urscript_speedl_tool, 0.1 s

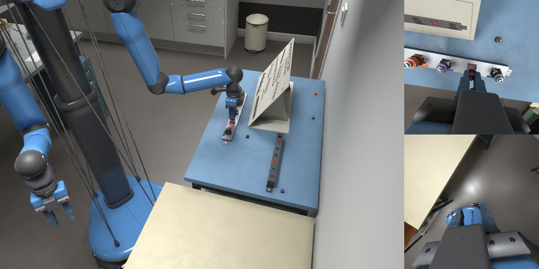R -469 838 480, 12 97 -22, -88 0 -47, 40. L 103 944 1064, 0 100 0, -30 0 -95, 14. Base. Camera 1067, -3 71 71, 100 4 0

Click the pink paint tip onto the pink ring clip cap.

speedl(in_tool([0.000, 0.000, 0.000, 0.00, 0.00, 0.00]), a=5) # right
rq_move(146) # right
speedl(in_tool([0.002, 0.000, 0.033, 0.00, 0.00, 0.00]), a=5) # left
rq_move(255) # left
set_base([0.000, 0.000, 0.00])
